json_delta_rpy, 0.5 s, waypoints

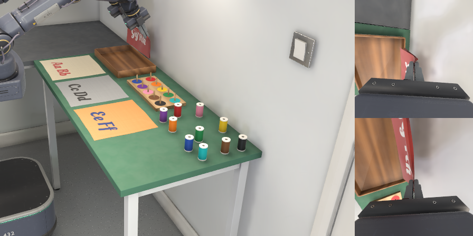R 742 -57 954, 50 0 -87, 87 0 50, 2. L 742 143 955, 50 0 -87, 87 0 50, 2. Base. Camera -124 -1863 1617, 45 75 -48, 88 -48 6

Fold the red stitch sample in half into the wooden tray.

{"right": {"position": {"x": -0.4, "y": 0.4, "z": -49.1}, "rotation": {"roll": -0.1, "pitch": 0.0, "yaw": 0.0}}, "left": {"position": {"x": 0.2, "y": -0.2, "z": -48.4}, "rotation": {"roll": 0.0, "pitch": -0.1, "yaw": 0.0}, "grip": 0.03}, "base": {"forward": 0.1, "left": 0.1, "turn_left": 0.0}}
